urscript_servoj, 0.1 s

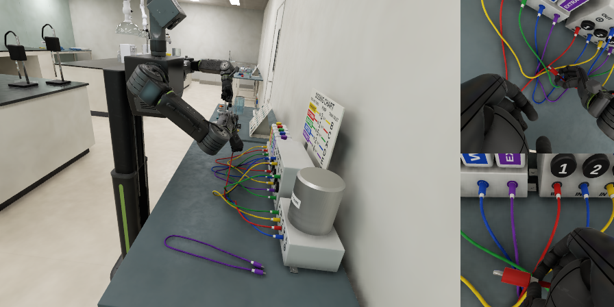R joints 55 11 -87 101 36 -80 130, 409 123 124, -18 56 -81, 79 -41 -46, 0, tips 14 31 91, 16 45 92, 5 38 53, -9 36 47, -18 35 43. L joints 84 98 -80 129 125 -71 87, 327 247 366, -26 -91 -32, -43 -18 88, 11, tips 14 -23 91, 14 -56 92, 6 -37 62, -9 -33 55, -18 -33 50. Torso joints 872. Base. Camera 407 -1061 628, -2 91 -41, 99 6 9
servoj([0.9639, 0.1838, -1.5118, 1.7615, 0.6349, -1.4040, 2.2724]) # right
rq_move(255) # right
set_thumb([0.014, 0.031, 0.091]) # right
set_index([0.016, 0.045, 0.092]) # right
set_middle([0.005, 0.038, 0.053]) # right
set_ring([-0.009, 0.036, 0.047]) # right
set_little([-0.018, 0.035, 0.043]) # right
servoj([1.4646, 1.7161, -1.3897, 2.2600, 2.1891, -1.2378, 1.5233]) # left
rq_move(220) # left
set_thumb([0.014, -0.023, 0.091]) # left
set_index([0.014, -0.056, 0.092]) # left
set_middle([0.006, -0.037, 0.062]) # left
set_ring([-0.009, -0.033, 0.055]) # left
set_little([-0.018, -0.033, 0.050]) # left
set_torso([0.872])
set_base([0.000, 0.000, 0.0000])

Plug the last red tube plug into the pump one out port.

servoj([1.0293, 0.1863, -1.5101, 1.7037, 0.7574, -1.3808, 2.4168]) # right
set_thumb([0.015, 0.038, 0.088]) # right
set_index([0.017, 0.039, 0.089]) # right
set_ring([-0.009, 0.036, 0.046]) # right
servoj([1.4632, 1.7163, -1.3917, 2.2599, 2.1881, -1.2359, 1.5211]) # left
rq_move(218) # left
set_index([0.014, -0.057, 0.092]) # left
set_middle([0.006, -0.036, 0.062]) # left
set_ring([-0.009, -0.034, 0.055]) # left
set_torso([0.873])
